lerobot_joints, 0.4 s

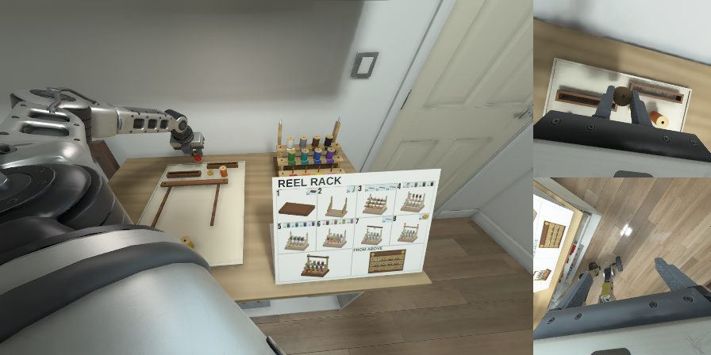R joints 101 71 -93 114 -84 95 -137, 387 -314 264, 0 0 -100, 0 -100 0, 110. L joints 84 85 -113 66 88 -42 32, 392 691 101, 30 29 -91, 70 -71 0, 28. Torso joints 471. Base. Head 40 43. Camera 103 53 550, 56 47 -68, 64 -77 0
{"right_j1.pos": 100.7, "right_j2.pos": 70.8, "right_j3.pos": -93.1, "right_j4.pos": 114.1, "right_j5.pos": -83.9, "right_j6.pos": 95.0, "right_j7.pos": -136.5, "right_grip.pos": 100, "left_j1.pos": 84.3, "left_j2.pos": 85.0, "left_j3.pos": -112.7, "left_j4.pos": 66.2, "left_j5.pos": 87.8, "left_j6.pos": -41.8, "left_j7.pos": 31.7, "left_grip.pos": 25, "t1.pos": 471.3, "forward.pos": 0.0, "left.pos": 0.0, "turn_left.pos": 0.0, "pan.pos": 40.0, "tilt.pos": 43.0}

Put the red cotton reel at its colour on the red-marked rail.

{"right_j1.pos": 100.4, "right_j2.pos": 70.9, "right_j3.pos": -93.3, "right_j4.pos": 114.2, "right_j5.pos": -84.2, "right_j6.pos": 94.6, "right_j7.pos": -136.5, "right_grip.pos": 100, "left_j1.pos": 88.5, "left_j2.pos": 81.4, "left_j3.pos": -111.6, "left_j4.pos": 80.1, "left_j5.pos": 72.7, "left_j6.pos": -50.3, "left_j7.pos": 53.8, "left_grip.pos": 0, "t1.pos": 474.1, "forward.pos": 0.0, "left.pos": 0.0, "turn_left.pos": 0.0, "pan.pos": 40.0, "tilt.pos": 43.0}
